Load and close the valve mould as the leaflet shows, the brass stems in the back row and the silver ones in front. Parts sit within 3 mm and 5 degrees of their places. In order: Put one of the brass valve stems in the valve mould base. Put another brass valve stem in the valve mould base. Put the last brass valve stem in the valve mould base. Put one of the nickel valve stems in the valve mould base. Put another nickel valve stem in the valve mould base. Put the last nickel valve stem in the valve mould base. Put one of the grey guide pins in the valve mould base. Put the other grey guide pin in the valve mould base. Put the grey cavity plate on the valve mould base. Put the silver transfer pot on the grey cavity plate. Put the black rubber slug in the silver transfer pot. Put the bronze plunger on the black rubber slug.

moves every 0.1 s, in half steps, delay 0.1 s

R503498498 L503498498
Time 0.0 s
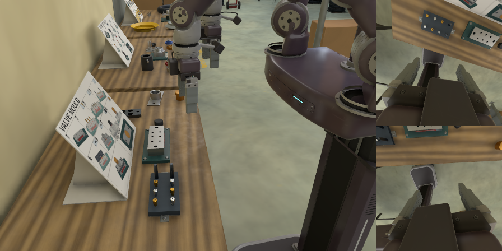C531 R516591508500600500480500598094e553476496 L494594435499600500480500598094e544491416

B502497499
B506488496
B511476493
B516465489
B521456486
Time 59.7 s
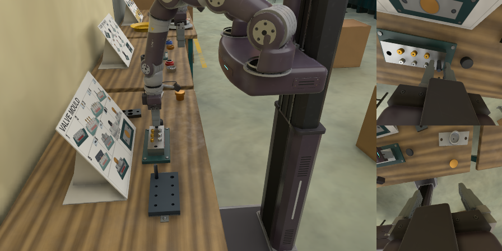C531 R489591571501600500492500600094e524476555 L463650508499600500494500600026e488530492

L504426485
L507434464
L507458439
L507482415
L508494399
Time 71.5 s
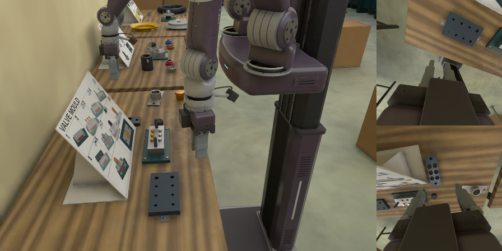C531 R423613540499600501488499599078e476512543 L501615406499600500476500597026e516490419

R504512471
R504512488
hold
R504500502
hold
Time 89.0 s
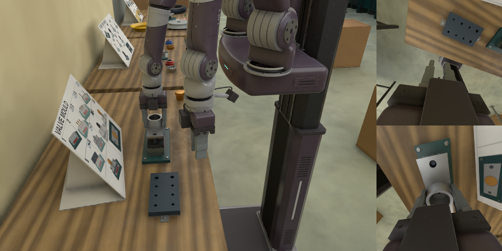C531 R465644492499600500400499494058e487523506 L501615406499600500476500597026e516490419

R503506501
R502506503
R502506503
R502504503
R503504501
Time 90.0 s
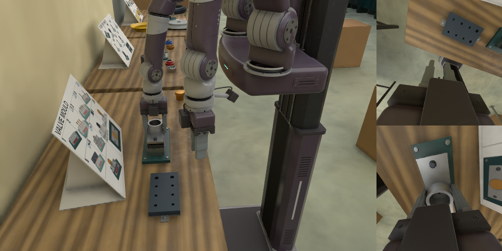C531 R465650491499600500400499494058e486528505 L501615406499600500476500597026e516490419

hold
hold
hold
R503498501500500500520
hold
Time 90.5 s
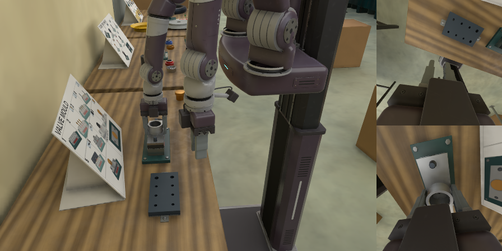C531 R465651492499600500400499494058e485529505 L501615406499600500476500597026e516490419

hold
hold
R502494503
R502474503
R502452503
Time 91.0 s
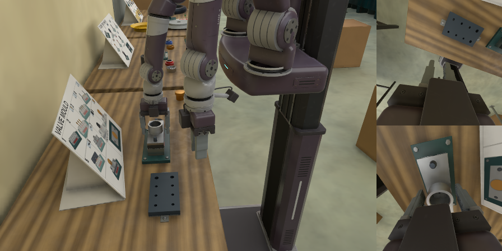C531 R465650491499600500400499494078e486529505 L501615406499600500476500597026e516490419

R501432504
R501428509500502500478
R500448524500508500500
R499472544499516498500
R496492568501526497500
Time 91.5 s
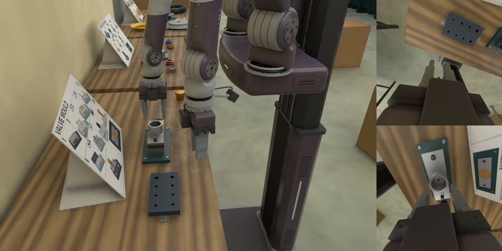C531 R465636495499600500400499497056e489516509 L502615406499600500476500597026e516490419

R494504587502534499500
R496516600502536499500
R497524602500538500500
R498538599500536500500
R498554589503532501500
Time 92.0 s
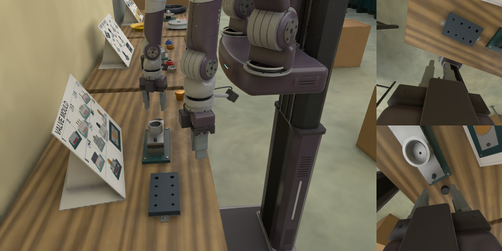C531 R464639518500600499404500528056e483515523 L501615406499600500476500597026e516490419

R497570570503526501500
R497576548501518502500
R499566527501510502500
R504546512
R503522505
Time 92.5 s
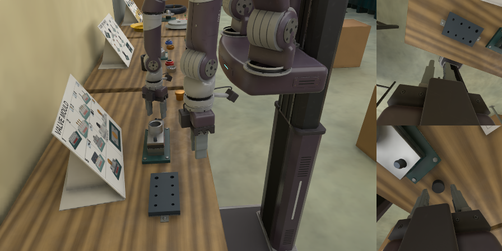C531 R463656531500600500410500544056e476530533 L501615406499600500476500597026e516490419

hold
hold
hold
R504508502
R508518502
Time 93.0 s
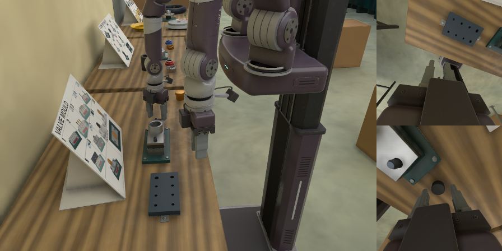C531 R463658531500600500410500544056e475533533 L501615406499600500476500597026e516490419

R508522502
R504520502
hold
R501502502500500500475
hold
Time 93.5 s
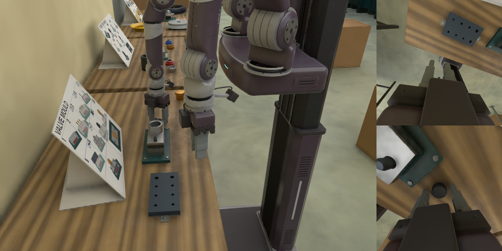C531 R464663531500600500410500544055e475537533 L501615406499600500476500597026e516490419

hold
hold
R503496501
R502474499500502500495
R502448496
R501422484499506498500
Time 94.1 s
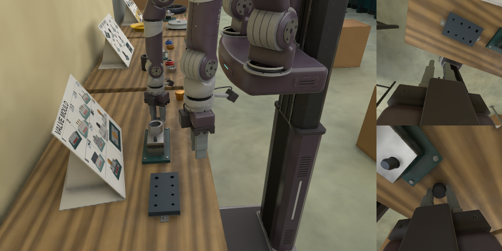C531 R464660531500600500411500545034e475536533 L501615406499600500476500597026e516490419

R503408469499512498500
R503410444499520498500
R503422423500528500500
R504444405499536498500
R506464393499540498500
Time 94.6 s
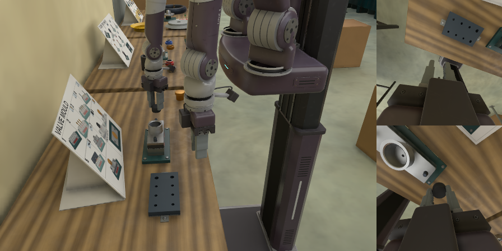C531 R464639518499600501420499559033e482516526 L501615406499600500476500597026e516490419

R507484391499540498500
R506494396497538499500
R506502421497530499500
R505508451497520499500
R503506476
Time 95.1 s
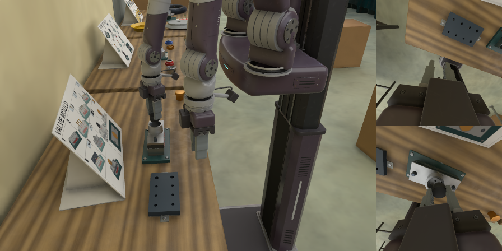C531 R465636493500600501442499582033e489515510 L501615405499600500476500597026e516490419

hold
hold
R503498501500502500500
hold
hold
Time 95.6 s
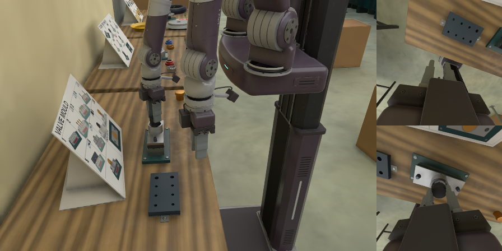C531 R465637491500600500445500583033e489516508 L501615406499600500476500597026e516490419

hold
R501500504
hold
R502504503
R502508503
R501510502
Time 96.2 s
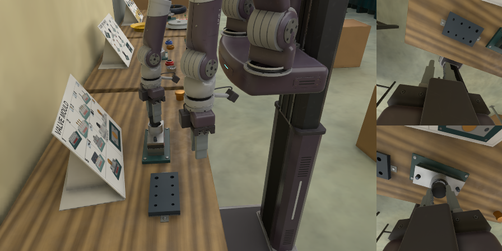C531 R465637492500600500445500583033e489517508 L501615406499600500476500597026e516490419

R501510502
R503510501
R503510501
R501510502
R502508503
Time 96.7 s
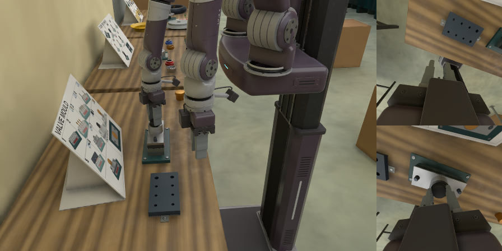C531 R465640491500600500445500583033e488520507 L501615406499600500476500597026e516490419

hold
hold
R501498502500500500523
hold
hold
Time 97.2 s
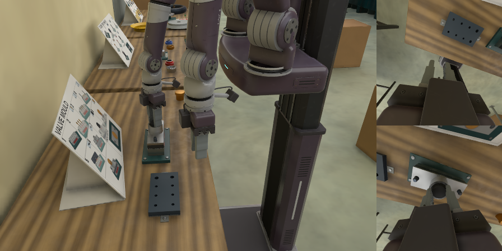C531 R465642492500600500445500583045e488521507 L501615406499600500476500597026e516490419

hold
hold
R503488508
R504474517
R508468540
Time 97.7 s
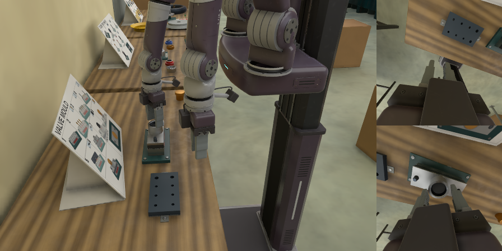C531 R465640492500600500445500583056e488520507 L501615406499600500476500597026e516490419

R515472570
R519484594
R521494607500500500512
R521498612
R523500611
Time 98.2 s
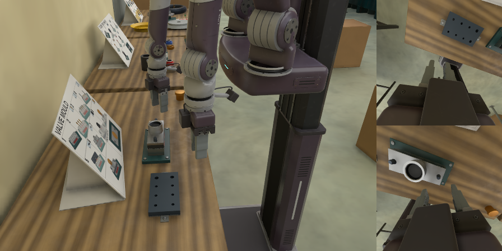C531 R469636513500600499445501583068e487512519 L501615406499600500476500597026e516490419

R523502611
R524504612
R522504613e510504585 Le499500498
R524506612e524508588 Le498500497
R524508612e523510586 Le498500497
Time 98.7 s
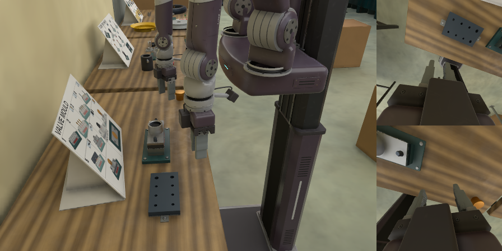C531 R474636541500600499445500583068e486511540 L501615406499600500476500597026e515490418

R524508612e520510586 Le496500498
R522512613503500501500e519514584 Le496500498
R524516612e516518583 Le496500498
R523520611
R520524610
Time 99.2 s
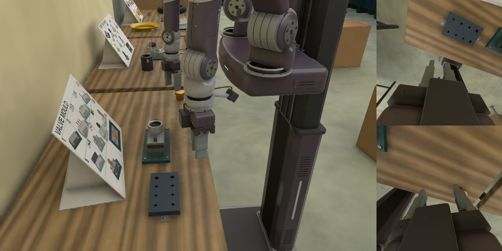C531 R480640569500600499445500583068e492514563 L501615406499600500476500597026e515490418

R521534604
R523544596
R518548575
R512548545
R506534520
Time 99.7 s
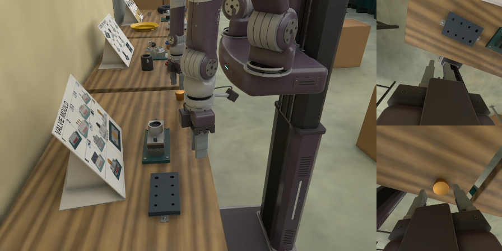C531 R484650592500600499445501583068e496524583 L501615406499600500476500597026e515490418

hold
R501502502
hold
hold
R504506499
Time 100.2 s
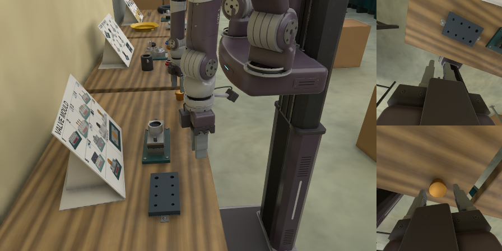C531 R484653594500600500445500583068e495528585 L501615406499600500476500597026e515490418

R510518498500498500500
R512528496
R506532498
R503524501
hold
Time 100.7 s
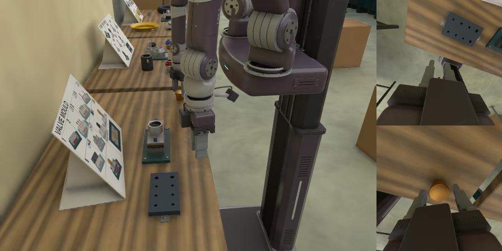C531 R486660594500600500444500583068e495533586 L501615406499600500476500597026e515490418

hold
R502498499
R502500499500500500460
R502500499500500500460
R502498499500500500460
hold
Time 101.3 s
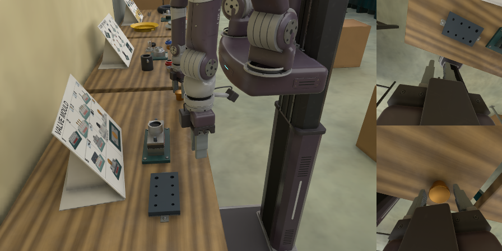C531 R486661594500600500444500583068e494535587 L501615406499600500476500597026e515490418

R503498501500500500460
R501498502500500500490
R501498502500500500490
R502482499500500500490
R501458497
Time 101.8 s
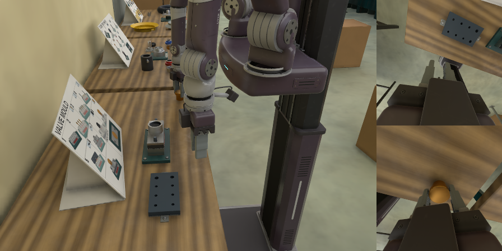C531 R486660593500600500444500583049e494535587 L501615406499600500476500597026e515490418

R497432485500502500500
R494408463500506500500
R488408438500510500500
R484422417500512500500
R482444400500514500500
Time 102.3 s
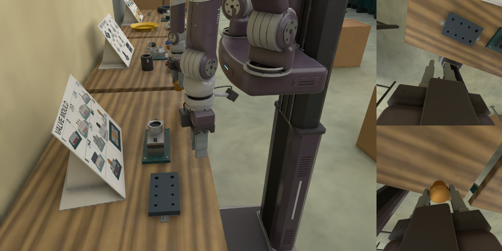C531 R484643587500600501447499585049e496518578 L501615406499600500476500597026e515490418

R480458394498516501500
R480470390497516499500
R480478387497516499500
R479484386497516499500
R481488384498516501500
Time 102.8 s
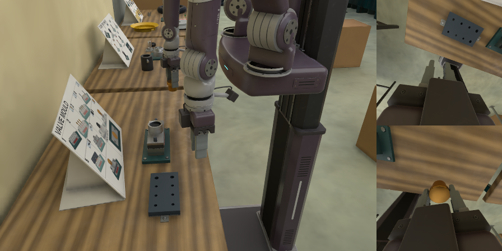C531 R479634560500600501460499592049e493509556 L501615406499600500476500597026e515490418

R478492384498516501500
R478496384498516501500
R481498384497518499500
R479496386497516499500
R479496386497516499500
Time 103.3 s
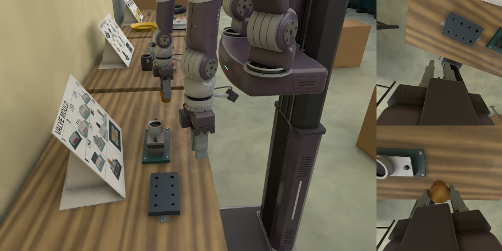C531 R473633530500600501474499597049e492509534 L501615406499600500476500597026e515490418

R479496386498516501500
R479496388498518501500
R481498392498516501500
R483500409496514501500
R487504436496510501500
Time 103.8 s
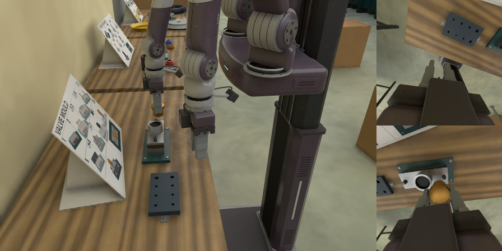C531 R467633501500600502489498599049e493513515 L501615406499600500476500597026e515490418

R493502466
R499500488
R501496497
hold
hold
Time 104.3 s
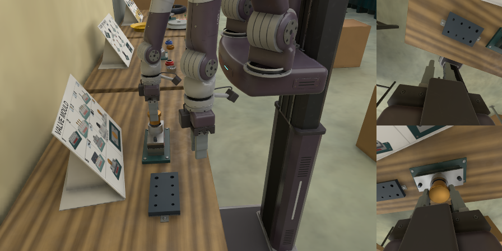C531 R465634491500600500493500600049e493516510 L501615406499600500476500597026e515490418

hold
R504496502
R504500502
R502504503
R502506503
R501506502
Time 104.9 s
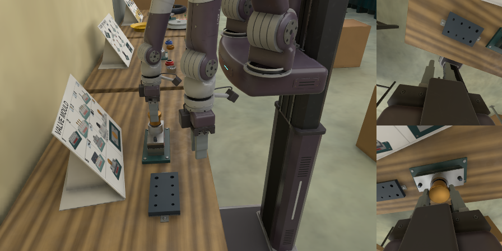C531 R466635491500600500493500600049e492517510 L501615406499600500476500597026e515490418

R501506502
R501508502
R503506501
hold
hold
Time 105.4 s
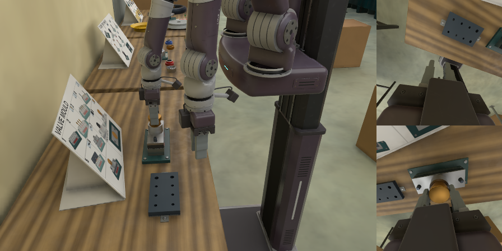C531 R465638491500600500493500600049e492519509 L501615406499600500476500597026e515490418

R501500502500500500519
hold
hold
hold
R502496503
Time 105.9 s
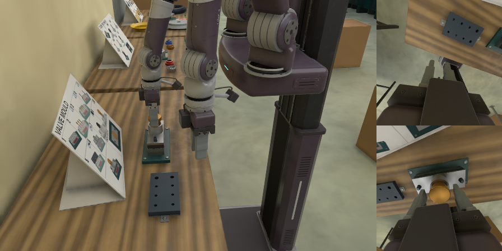C531 R465638491500600500493500600068e492519509 L501615406499600500476500597026e515490418

R502482503
R504462502
R503440505
R505424511500500500526
R507428524
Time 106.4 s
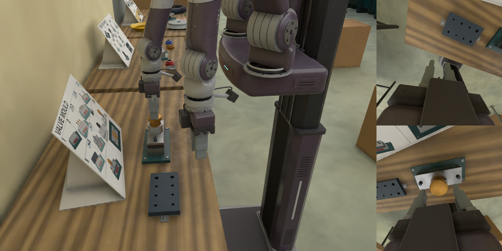C531 R466629492500600500493500600068e494514511 L501615406499600500476500597026e515490418

R512444538
R511468544
R511486541
R508496526
R505500511
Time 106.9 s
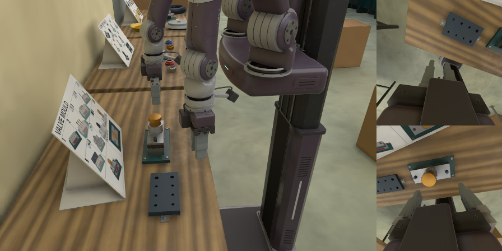C531 R468619501500600500493500600094e498503518 L501615406499600500476500597026e515490418

hold
hold
hold
hold
hold
